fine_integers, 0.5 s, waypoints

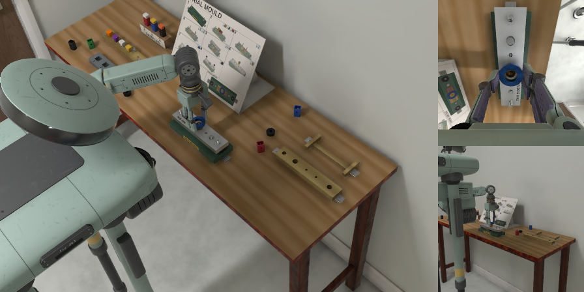R 577 185 93, 0 0 -100, -100 1 0, 43. Base. Camera -108 -880 1437, 37 53 -76, 75 -66 -9
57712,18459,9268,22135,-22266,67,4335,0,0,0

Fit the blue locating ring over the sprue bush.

57815,18563,8668,22162,-22266,95,3444,-7,0,-2
